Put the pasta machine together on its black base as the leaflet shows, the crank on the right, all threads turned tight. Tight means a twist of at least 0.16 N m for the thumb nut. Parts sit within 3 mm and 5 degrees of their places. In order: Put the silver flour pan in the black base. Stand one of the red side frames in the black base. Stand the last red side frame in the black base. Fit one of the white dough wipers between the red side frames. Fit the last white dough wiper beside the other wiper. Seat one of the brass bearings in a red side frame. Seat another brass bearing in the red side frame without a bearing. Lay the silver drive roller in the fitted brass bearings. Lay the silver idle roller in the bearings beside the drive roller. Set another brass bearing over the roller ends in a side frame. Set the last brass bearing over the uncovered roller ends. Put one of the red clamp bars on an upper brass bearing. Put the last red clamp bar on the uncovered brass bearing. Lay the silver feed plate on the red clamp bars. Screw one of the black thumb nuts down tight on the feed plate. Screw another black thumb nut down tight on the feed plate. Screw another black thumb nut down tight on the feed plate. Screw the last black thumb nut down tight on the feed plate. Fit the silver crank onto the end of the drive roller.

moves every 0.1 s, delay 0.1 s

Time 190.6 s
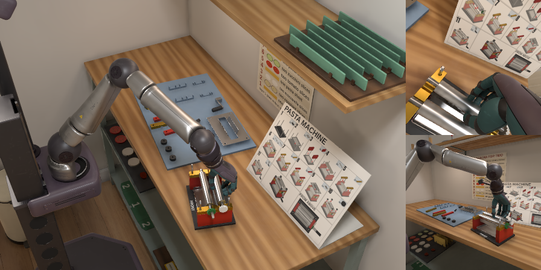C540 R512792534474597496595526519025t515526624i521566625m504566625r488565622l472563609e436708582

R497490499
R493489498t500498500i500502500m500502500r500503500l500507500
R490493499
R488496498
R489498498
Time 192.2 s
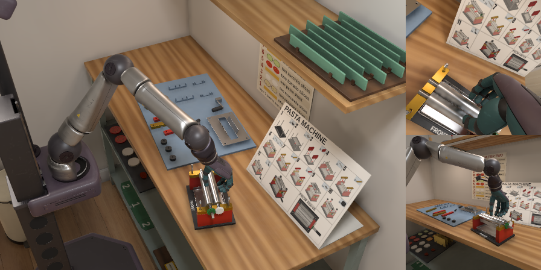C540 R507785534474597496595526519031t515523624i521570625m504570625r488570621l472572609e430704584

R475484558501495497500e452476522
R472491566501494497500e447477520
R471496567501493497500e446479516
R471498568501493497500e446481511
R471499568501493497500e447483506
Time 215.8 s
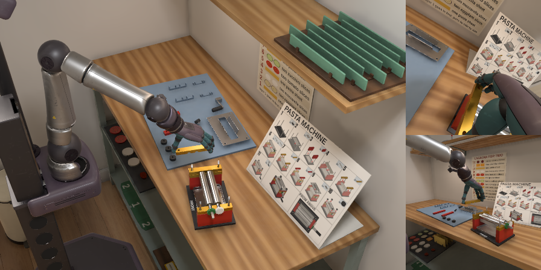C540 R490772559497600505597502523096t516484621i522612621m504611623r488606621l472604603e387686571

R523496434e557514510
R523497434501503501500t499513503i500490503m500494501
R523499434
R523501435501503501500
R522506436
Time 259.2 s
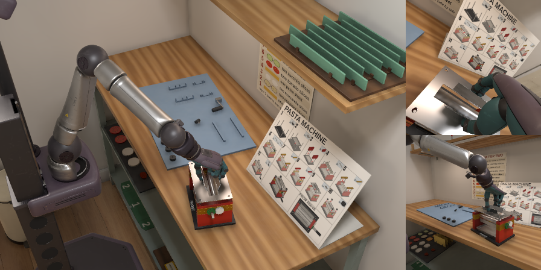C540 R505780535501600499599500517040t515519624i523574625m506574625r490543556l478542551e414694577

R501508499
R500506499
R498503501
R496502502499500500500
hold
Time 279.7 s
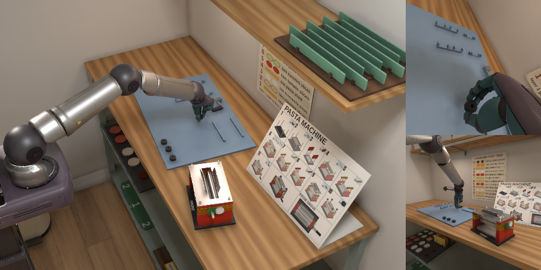C540 R496802643500600501530499595018t515530624i524563625m506563625r490541557l478541551e439702562

R501487488500498500500
R504475476500495500500
R506464463500492500500e510464474
R508458452500490500500e513459465
R509457444500488501500t501514496i499494498r500501499e512459460
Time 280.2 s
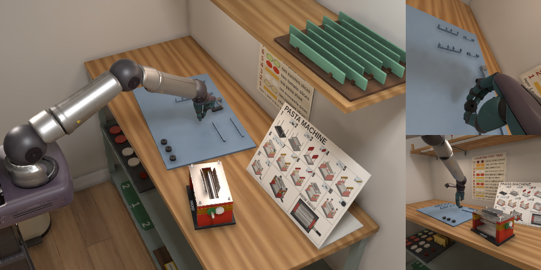C540 R498792633500600501523499597018t515530624i524563625m506563625r490542556l478542551e442691555

R510460440500487501500t501516496i498493498m500493497e512464457
R510464437500486501500t501517495i498492498m500492497r500501500
R510469435500486501500t502518494
R511473433500485501500i499491497
R511479431500485501500m500491496
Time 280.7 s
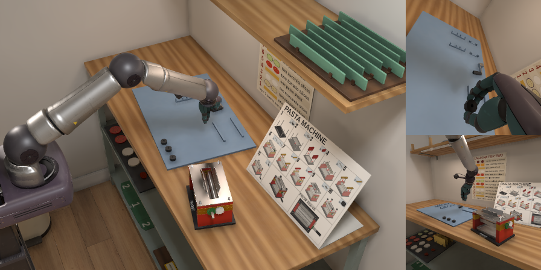C540 R502778608499600501504499600017t516531624i523564626m506563626r490543556l478542551e447677536

R512484430500484501500
R512489429500484501500
R512494428500484501500
R512497428500485500500e509504466
R511499428500485500500e509507469
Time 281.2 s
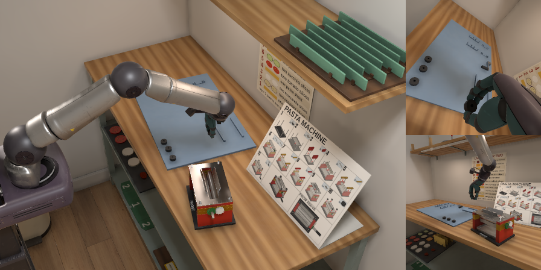C540 R508774579499600501481499598017t516531624i524564625m507562625r490543556l478542551e451675519

R511500428500484501500e508510471
R511500428500484501500t500515496i499492498m499493498
R512501428500484501500t500513496i499493498m499494498
R512501429500484501500t500515496i499492498m499493498
R511501429500484500500t500513496i499493498m500493497
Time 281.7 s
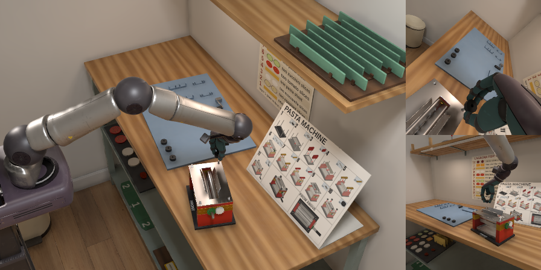C540 R513774550498600501460498591018t515530624i524564625m506563626r490543556l478542551e455680506

R511500429499484500500
R511501430499485500500t500512497
R511502432499485501500t501513496
R509506441500487501500t501515495
R506512456500490500500t501517495i499492498m499492497
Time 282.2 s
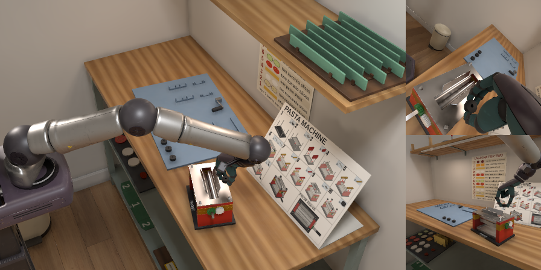C540 R519775521497600500441498580018t515530624i524563625m507563625r490543556l478542551e458690496

R503513473t501518495i498491497
R500509488499497500500t501512497i499494498m500494498
hold
R499500500
hold
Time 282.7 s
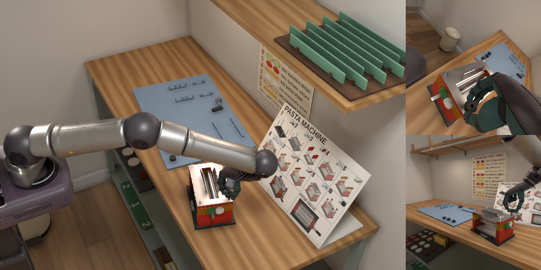C540 R520778515497600500436499577018t515530625i524564625m507563626r490543556l478542551e460696494

hold
R499501501500500499500
R500502503501500499500
R500504503
R500506502501500499500
R499508501
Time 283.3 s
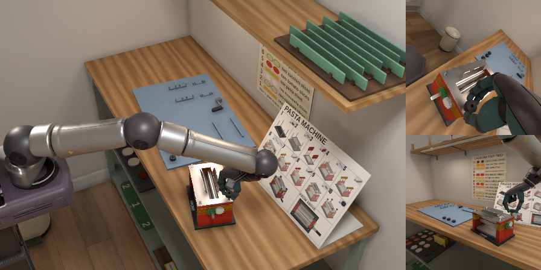C540 R520780515498600500436499577018t515530625i524564625m507563626r490543556l478542551e460697495

R498508500
R498506500
hold
hold
R499500500500506500500t501515496i498492498m499493497
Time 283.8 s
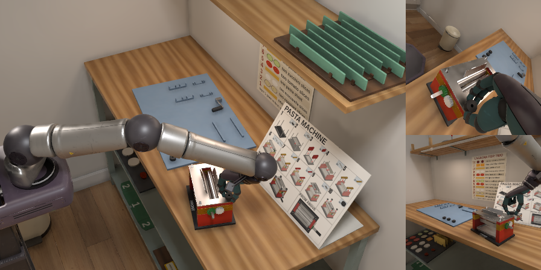C540 R520782515499600501436499577018t515530625i524564625m507563626r490543556l478542551e460698494

R499500500500514500500t501517495m499492497
R499500500500532500500t501518494i499491497
R498500500500549500500i499491497m500492497e482454482
R498500500500562500500t501516495m500493497
R498500500500567500500t500512497i499494498m500495498
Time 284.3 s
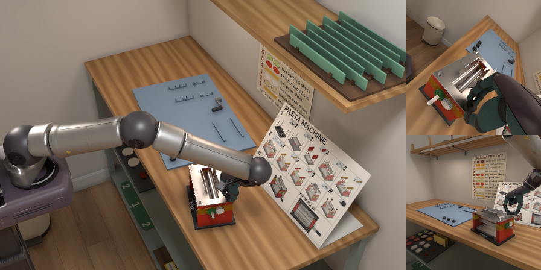C540 R520782515499600501469499595017t515530624i524563625m506562625r490543556l478542551e455685489

R498500500499569500500
R498499500499569500500t501515496i499494498
R498499500499569500500t501518495i499493498m500494498
R498500501500569499500t502520494m500493497e478465510
R498500501499569499500
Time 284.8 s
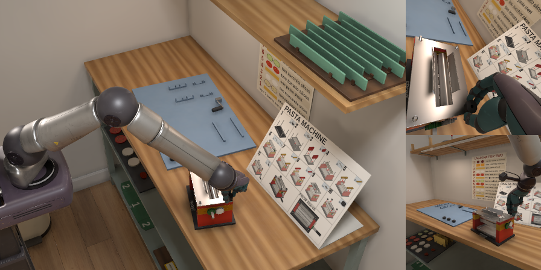C540 R520782515499600501554500584018t514529625i524562625m507562625r490543556l478542551e446669487

R498500501499568500500t503519494m499493497
R498499502499568500500
R499499502499568500500
R499499502499569500500
R500499502499569500500
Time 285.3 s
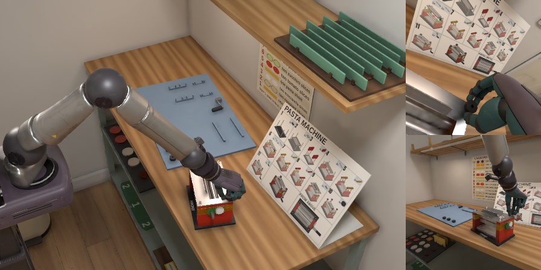C540 R520782515500600501600500492017t514530624i524562625m506562625r490543556l478542551e442660496

R500499502499569500500
R500499502499568500500
R501499502500568500500
R501499502500568500500
R501499501500569501500
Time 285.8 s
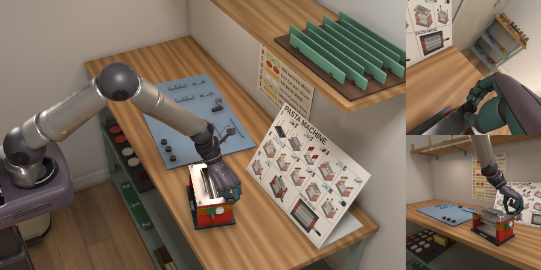C540 R520782515501600501557500418017t514530624i524562625m506562625r490543556l478542551e447667507

R501499501500569501500
R502499501500569501500
R502500500500568500500
R502499500500568500500
R501499500500565500500
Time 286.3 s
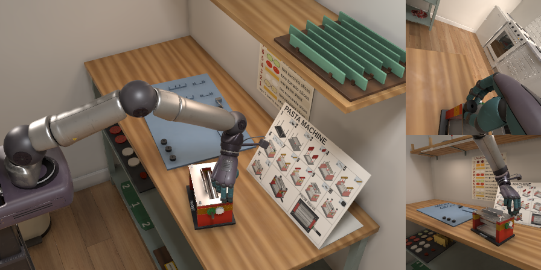C540 R520782516500600500454500411018t514530624i524563625m506562625r490543556l478542551e458691513

R501499499500547500500t504518494i498492497
hold
hold
hold
hold
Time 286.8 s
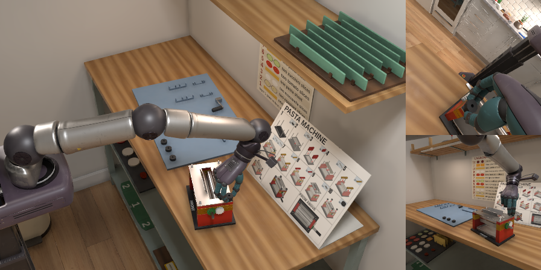C540 R520782516499600500417499444018t515531624i523564625m506563625r490543556l478542551e461703512

Rt502513496i499493498m500494497
R500499499500497500500t501504499i500498499m500498499
R500499499500491500500t500499500i500501500m500501500
R499499499500482500500t500497500i500503500m500503500
R499499499501465499500t500495500i500505500m500505500
R499499500501448500500t500493500i500507500m500508500r500498503l501498503
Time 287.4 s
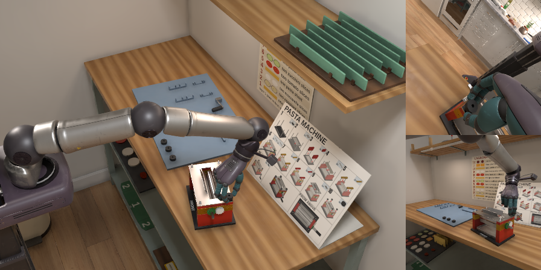C540 R520782515500600500428500431025t515527624i524567625m506567625r490543556l478542551e460698512

R498499500501436500500t500495500i500504500m500505500r500497504l500499503
R498499501500431500500r500498506l501498506
R498499501500430500500l500499504
R498499501500430500500
R497499501500430500500r500500502l500500502
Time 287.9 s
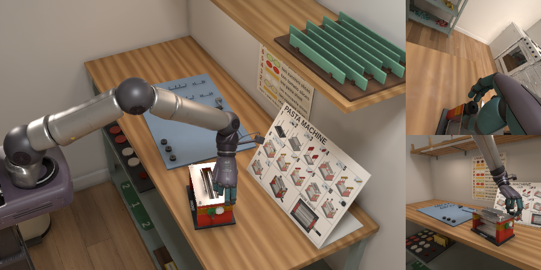C540 R520782515499600500514500401034t515522624i524571625m506572625r490540563l478540557e453676510

R497499501501431500500r500500502
R497499500501431500500r500500502l501500502
R497499500501431500500r500500502
R497500500501430500500
R497500500501432500500
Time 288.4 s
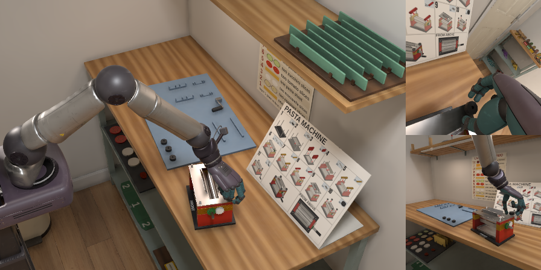C540 R520782516499600500591501458034t515522624i524571625m506572625r490540566l479539559e444662498

R497500499501440500500
R498500498502449500500e496495502
R500499498502455499500e500497518
R500498500501452500500
R500498500501445500500
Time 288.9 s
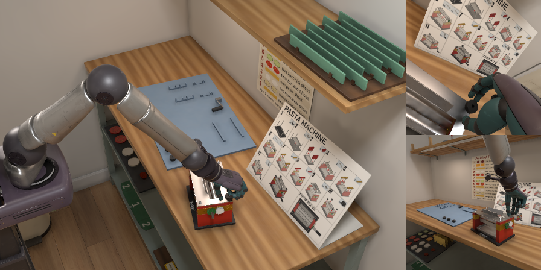C540 R519782516499600500594501534034t515522624i524571625m506572625r490540566l479539559e442660497

R499498498501437500500
R498500497501433500500
R498500497501431500500e525539488
R499500498501430501500
R499500499501430501500
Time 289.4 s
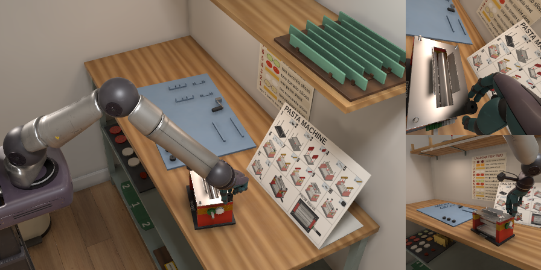C540 R520782515500600500528500596034t515522624i524571625m506572625r490540566l479539559e450672494

R499500499501431501500
R499500499501445501500
R499499499501466501500
hold
hold
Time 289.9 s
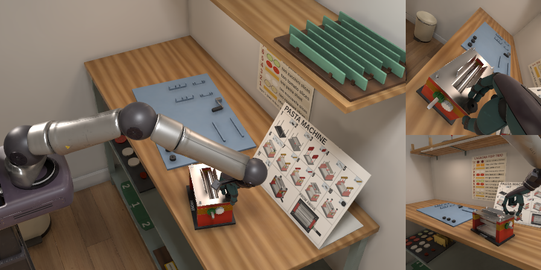C540 R520782515499600500460500592034t515522624i524571625m506572625r490540566l479539559e458689495

hold
hold
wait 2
R498499501
R498499503
hold
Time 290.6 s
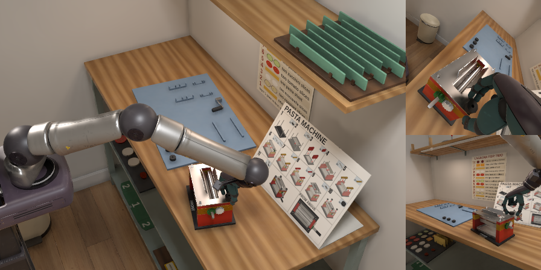C540 R520782515499600500460499592034t515522624i524571625m506572625r490540566l479539559e458689495

hold
hold
hold
R499500500500502499500t500508500i500493501m500491500
R499500499500504499500t500512500i500490501m500488500
R499499499500509499500t500511500i500489500m500489500
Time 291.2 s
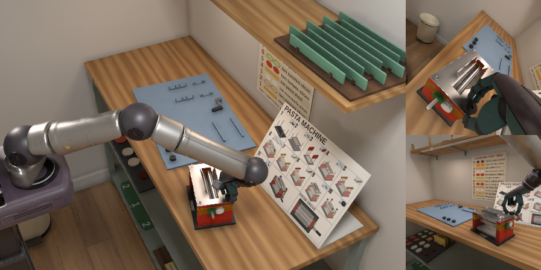C540 R520782516499600500461499592026t515526624i524568626m506567626r490540566l479539559e458689495

R499499499500517499500t500502499i500501499m500501499
R499499500500535499500t501507497i499501498m500499497r500500498l500500498e488470496
R499499500500552499500t502514495i499498498m500495496r500500497
R498499500500564500500i499495498r500500497l501500497
R497498501500569500500t503515496i499492499m500494499r500500497
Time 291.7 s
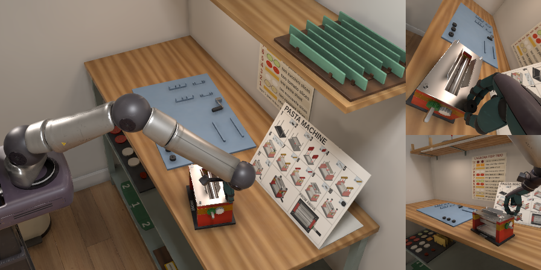C540 R520783515500600500511500599018t514530624i523564624m506562624r490540563l479540557e452676493

R497498502500571500500i499492498r500500497l501501498e474457507
R498498502500570500500r500500497l500500498
R497499501500559500500t504516495r500500497l500500498
R497499501500547500500t505516495r500501497l500500498
R497499502500536499500
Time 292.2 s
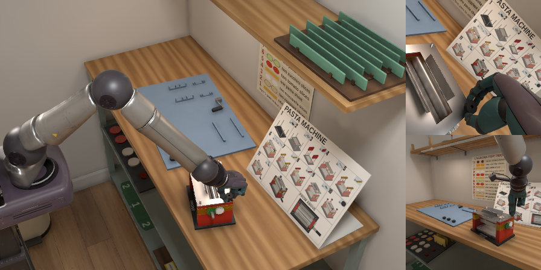C540 R520782515500600501585500553017t513530624i523563625m507562625r490540559l479540553e443662495

R497499502500532500500r500501498l500501498
R497500502500536500500e496504469
R498499503500546501500e501508475
R499498503500556500500t506515496r500501499l500501499
R500498503500564500500
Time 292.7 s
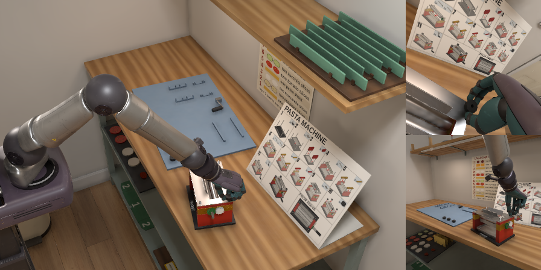C540 R520783515500600501600500497017t514530624i524564625m506562625r490541557l478541551e442662487

R500499504500568499500
R500498504500570499500r499502499
R500499503500571500500
R500498503500571500500
R501499503500571500500
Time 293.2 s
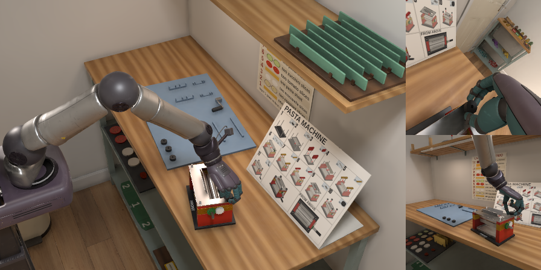C540 R520783515501600501553500415017t514530624i523563625m506562625r490543556l478542551e449670501

R501499502500571500500
R501499502500571500500
R502499501500572500500
R502499501501572500500
R502499500501571500500e518566502
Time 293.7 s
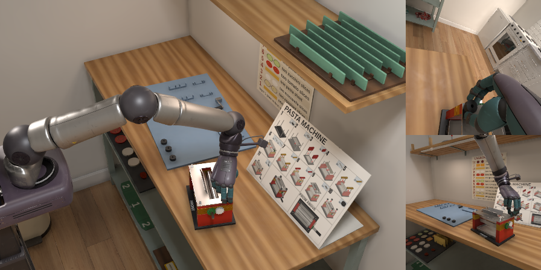C540 R520783516501600499456500410017t514531624i524564625m506562625r490543556l478542551e458690509

R501499499501564500500
R501499498500544500500t506513496i498490497m499493497
R500499498500523500500
hold
hold
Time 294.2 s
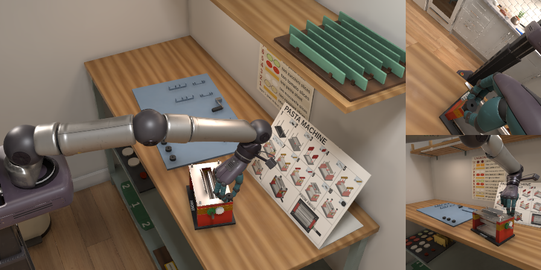C540 R520783516500600500414500449017t517531624i523565625m506562624r490543556l478542551e462705509

Rt502513495i499490497m500496498
hold
hold
Re500500506
hold
R501498499t501509498i499494499m500497500e499499510
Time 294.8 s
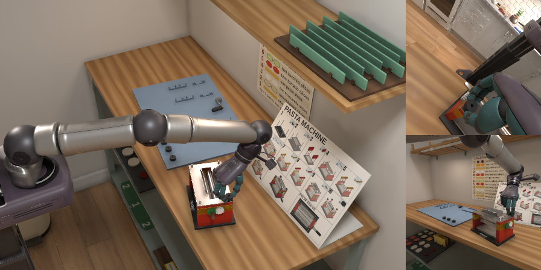C540 R520783516500600500413500450017t516531623i524564625m505562624r490543556l478542551e462705509

R501498499500499499500t500502500i500499500m500499500e499499507
R501498499500496499500t500499500i500502500m500501500e499497506
R500499499500490499500t500497500i500503500m500503500e499492503
R500499499500479500500t500494500i500505500m500507500r500499501l500500501
R500499499501462500500t500494500i500505500m501508500r500498504l501498503
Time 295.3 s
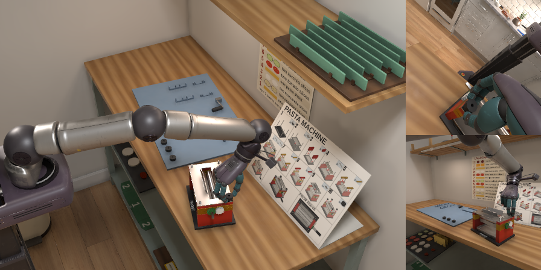C540 R520783516500600500419500442025t516527624i524569625m505566625r490543556l478542551e461702511

R499499500501446500500t499496500i500502500m501507500r500499503l501497504
R498499501501436500500t499498500m501503500r500499506l500499504e484444502
R498499501500432500500m500500501l500500503
R498499501500431500500m500499500
R498499500500431500500i500501500m500499500r500500502l501500502
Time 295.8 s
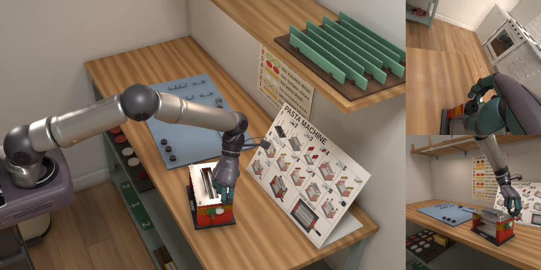C540 R520783516500600501481501402033t515523624i524571625m506572625r490541563l478540556e457685511

R497499500500431500500r500500502
R497499500500431500500r500500502l500500502
R497500501501431499500
R497500501501431499500r500499501l500500501
R497500500501431500500
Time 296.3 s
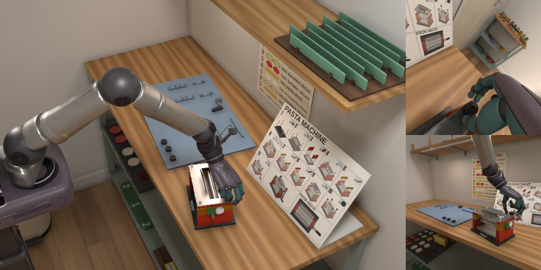C540 R520782516500600500578500438033t515523624i524572625m506571625r490541565l478540559e446665501

R497500500501432500500l501499501
R497500499501434500500e490492475
R499499499501436499500e495495493
R499499499502435499500
R500498499502434499500
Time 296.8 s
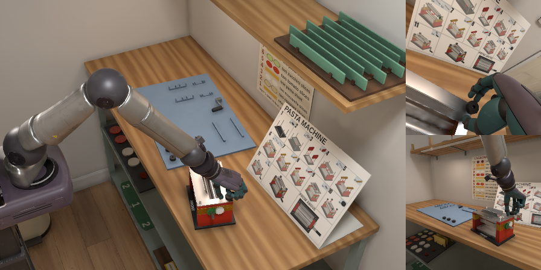C540 R520783516499600500598501519033t515523624i524572625m506571625r490540566l479539560e442661493

R499499498501432500500
R499499496501432500500
R499500496501431500500
R500500497501432500500e527545495
R500500497500432500500
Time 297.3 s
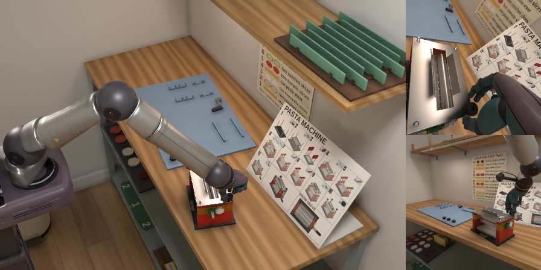C540 R519782516500600500539500592033t515523624i524572625m506571625r490540566l479539560e447668490

R500500498500435500500
R500500498500453501500
hold
hold
hold
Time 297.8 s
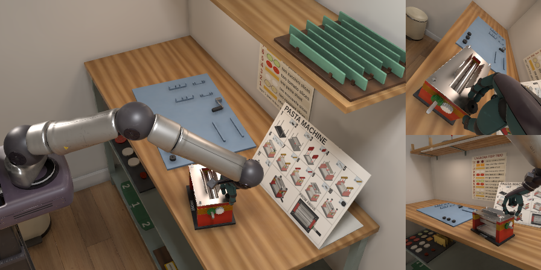C540 R519782515499600500470500596033t515523624i524572625m506571625r490540566l479539560e456686492

hold
hold
R500499501500502499500t500510500i500489500m500488500
R499499500500504499500
R499499500500509499500t500510500i500489500m500493500
R499499500500517499500t500499500i500499500m500499499
